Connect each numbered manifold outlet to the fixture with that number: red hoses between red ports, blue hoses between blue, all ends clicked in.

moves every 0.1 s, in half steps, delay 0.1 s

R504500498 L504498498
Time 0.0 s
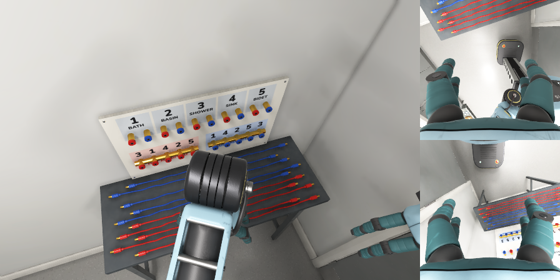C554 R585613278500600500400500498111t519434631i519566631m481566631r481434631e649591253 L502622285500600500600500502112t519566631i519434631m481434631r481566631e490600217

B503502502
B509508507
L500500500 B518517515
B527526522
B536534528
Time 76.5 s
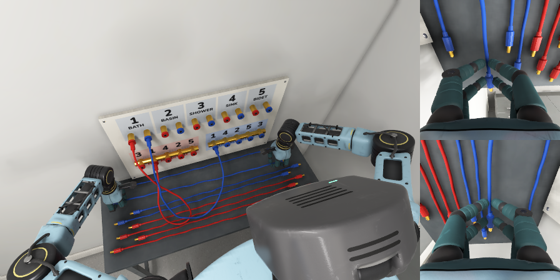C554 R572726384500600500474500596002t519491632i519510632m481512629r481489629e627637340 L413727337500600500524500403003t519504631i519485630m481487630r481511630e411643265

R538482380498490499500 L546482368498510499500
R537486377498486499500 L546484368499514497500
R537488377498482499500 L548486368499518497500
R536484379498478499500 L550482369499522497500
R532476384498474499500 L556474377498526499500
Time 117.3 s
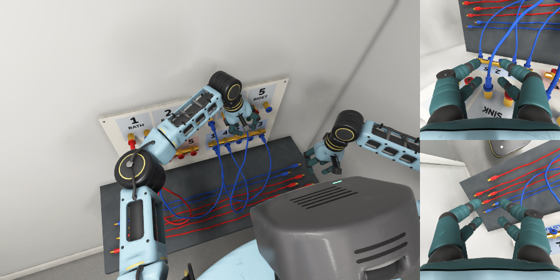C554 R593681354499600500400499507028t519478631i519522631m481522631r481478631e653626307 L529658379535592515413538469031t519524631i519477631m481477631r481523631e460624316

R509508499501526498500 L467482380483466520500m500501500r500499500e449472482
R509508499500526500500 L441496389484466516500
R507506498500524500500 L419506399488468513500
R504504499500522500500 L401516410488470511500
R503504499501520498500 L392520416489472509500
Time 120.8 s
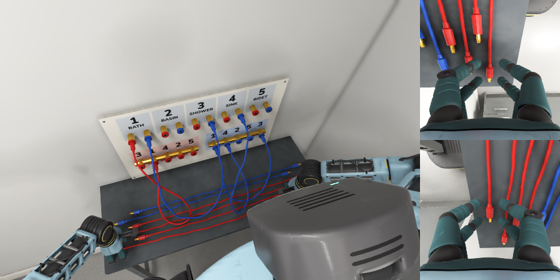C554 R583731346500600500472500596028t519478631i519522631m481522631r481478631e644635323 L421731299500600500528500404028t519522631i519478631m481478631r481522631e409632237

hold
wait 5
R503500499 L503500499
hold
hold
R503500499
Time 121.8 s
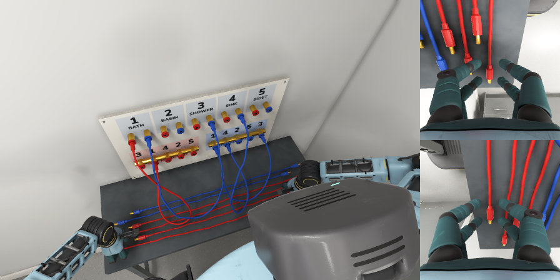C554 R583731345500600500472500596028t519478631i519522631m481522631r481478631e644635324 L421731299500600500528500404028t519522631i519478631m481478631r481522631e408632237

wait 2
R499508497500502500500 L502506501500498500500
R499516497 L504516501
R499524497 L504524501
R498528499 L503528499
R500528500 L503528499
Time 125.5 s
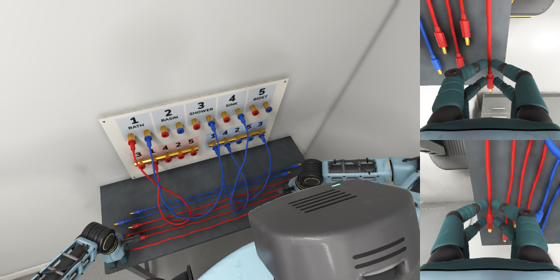C554 R582727344500600500473500596002t519490629i519509629m481512629r481488629e645634322 L424727293500600500529500404003t519509630i519489630m481488630r481512630e409629232

hold
hold
hold
R501500498 L501500496
hold
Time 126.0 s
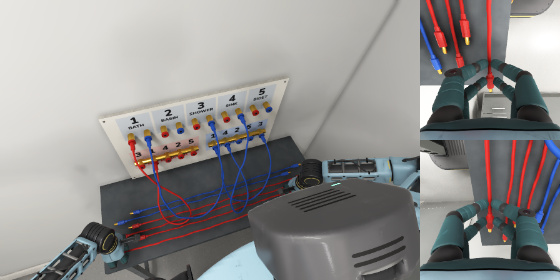C554 R582727344500600500473500596002t519490629i519509629m481512629r481488629e645634322 L424727293500600500529500404003t519509630i519489630m481488630r481512630e409629232

R501500496
hold
hold
hold
R496486499500494500500 L506488502500506500500
R492470499500486500500 L511474506500514500500
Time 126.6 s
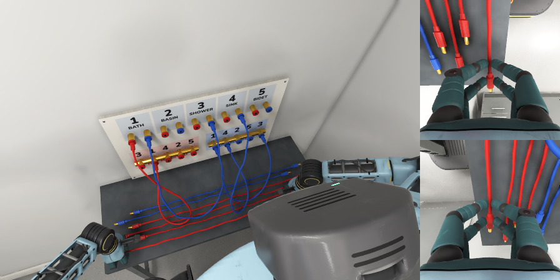C554 R582727344500600500473500596002t519490629i519509629m481512629r481488629e645634322 L424727293500600500528500404003t519509630i519489630m481488630r481512630e409629232

R484444499500474500500 L520452510500526500500
R479426500500464500500 L527434515500534500500
R473410498500458500500 L533422517500540500500
R471404497500454500500 L534418519500544500500
R471402497500452500500 L534416519500546500500
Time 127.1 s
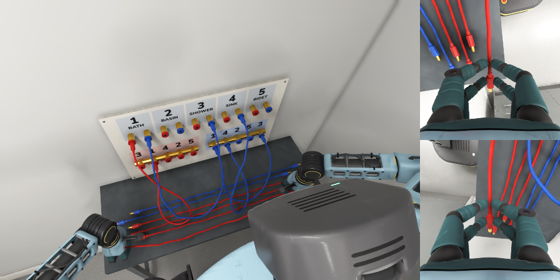C554 R578714344500600500452500588002t519490629i519509629m481512629r481488629e646632321 L429715296500600500507500400003t519509630i519489630m481488630r481512630e410627230

R471402499500452500500 L534414519500546500500
R469402499498452499500 L536414520500546500500
R469402499498452499500 L538414520500546500500
R466406500498452499500 L543418524498548499500
R466412502500454500500e478472529 L548424528497548501500e493508523
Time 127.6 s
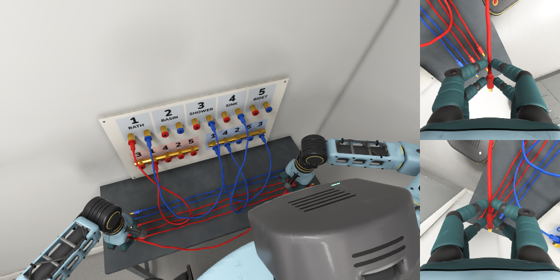C554 R572693344500600500425500566002t519491629i519509629m481512629r481488629e645628323 L436697300500600501473500404003t519508630i519489630m481488630r481512630e410625230

R463422503500456500500 L556430535497548501500
R463430505500458500500 L563438539495546503500
R462440509497462501500 L574448544494546505500
R459450510497464501500 L583456549494546505500
R458458512499466502500 L590462554494546506500e505522638
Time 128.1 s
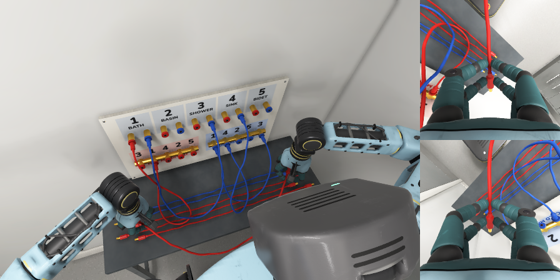C554 R564677345500600500408500539002t519491629i519509629m481512629r481488629e639623330 L449683308497600498442497419003t519508630i519489630m481488630r481512630e407629244

R457464511500466500500 L594466555494546506500e521518647
R456464513500466500500 L596468554494546506500e535512647
R456464513500466500500 L596468554494548506500e546498640
R456464513501466503500 L596470556494548506500e554470633
R455464515501466503500 L589476558494546506500e561452620
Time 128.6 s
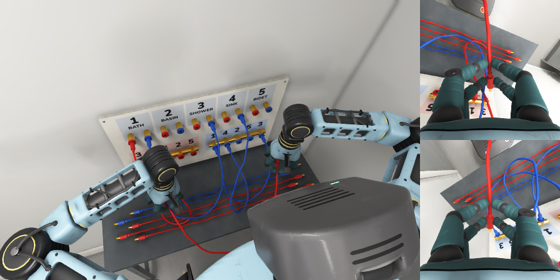C554 R554669349500600500401500514002t519491629i519509629m481512629r481488629e630619338 L469676320491599495418490444003t519508630i519489630m481488630r481512630e412632274

R452464525500466500500 L573498567495542509500e564452604
R449466536500466500500 L548526574494538511500e561472584
R450470545500472500500 L514558576496530511500e547500557
R455478549501476503500 L481582572497520510500e533518536
R461480549501482503500 L462592566499512510500
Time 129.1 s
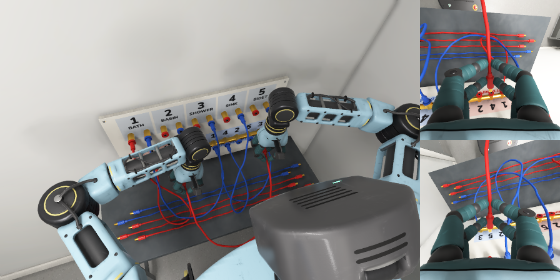C554 R544662356500600499400500490002t519491629i519509629m481512629r481488629e620615345 L480680336481598493407480470003t519508630i519489630m481488630r481512630e426625296

R467482546502482501500 L455594561499508508500
R472484542502486501500 L454584559501506509500
R480486536502488501500e470488509 L455572557
R486486531502490501500 L455558555503502503500
R492488525502490501500 L459548550506500502500
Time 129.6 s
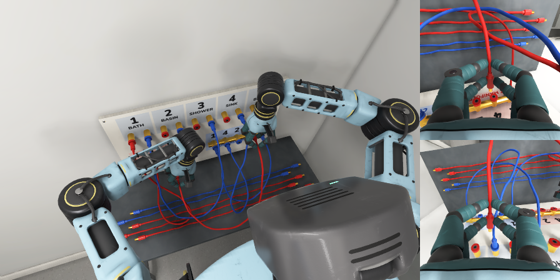C554 R537659366500600499402500479002t519491629i519509629m481512629r481488629e612614348 L471698350475597493407474476003t519508630i519489630m481488630r481512630e430631300

R495490517 L465536539
R496492511500496500500 L474526529
R498494506500498500500 L484514516
hold
hold
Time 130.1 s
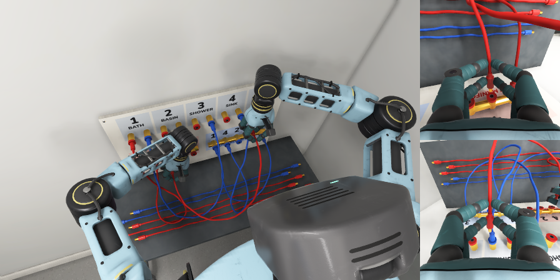C554 R536657370500600500403500475002t519491629i519509629m481512629r481488629e609613348 L466704357475597495407474475003t519509630i519489630m481489630r481512630e432634302

L499500497
hold
hold
hold
hold
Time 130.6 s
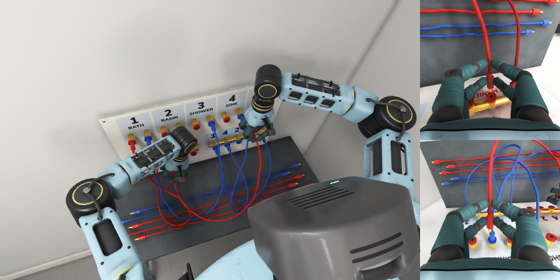C554 R536657370500600500403500475002t519491629i519509629m481512629r481488629e609613348 L465705357475597495407474475003t519509630i519489630m481489630r481512630e432635301

hold
hold
hold
hold
hold
hold
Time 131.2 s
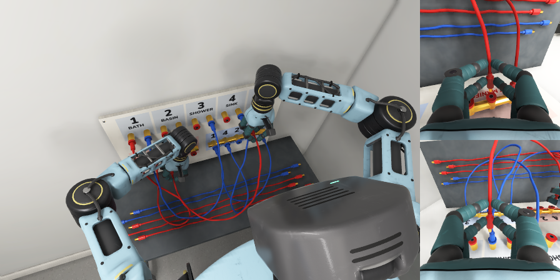C554 R536657370500600500403500475002t519491629i519509629m481512629r481488629e609613348 L465705357475597495407474475003t519508630i519489630m481489630r481512630e432635301

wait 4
L495498509
L489500522502500501500
L488500532
R501500498 L488500532
L493498523
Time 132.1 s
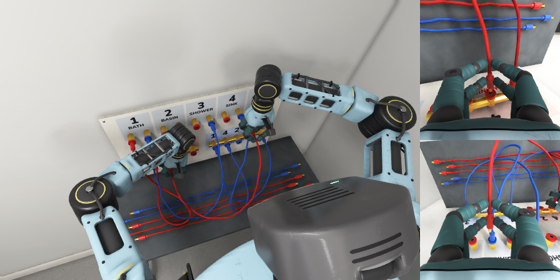C554 R536657370500600500403500475002t519491629i519509629m481512629r481488629e609613348 L464705361474597496407474475003t519508630i519489630m481489630r481512630e434635302

hold
hold
hold
hold
hold
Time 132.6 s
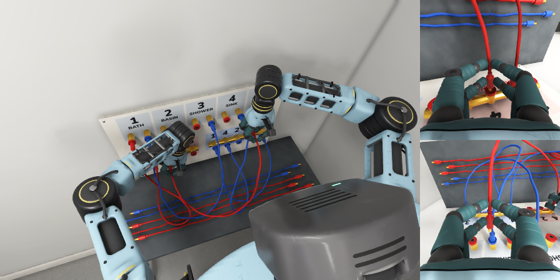C554 R536657370500600500403500475002t519491629i519509629m481512629r481488629e609613348 L463705363474597496407474475003t519508630i519489630m481488630r481512630e435635304

L496500513t500473482i500540469m500540469r500460470
L490502524t500471480i500542465m500542465r500458466
L487506534t500471479i500542464m500543464r500457465
L487508536
L487506536
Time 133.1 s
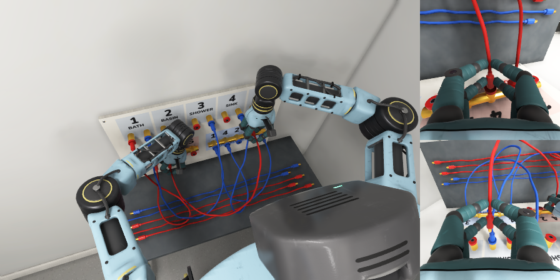C554 R537657369500600500403500475002t519491629i519509629m481512629r481488629e609613348 L463705365475597495407474475002t519508629i519490630m481489630r481512630e437635305

L490506526
L493504515
L497504503
L499502496
L502500488
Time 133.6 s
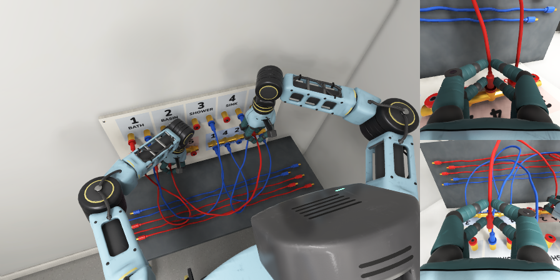C554 R537657369500600500403500475002t519491629i519509629m481512629r481488629e609613348 L463705365474597496407474475002t519508629i519490630m481489630r481512630e438636305

L502498488
hold
hold
hold
hold
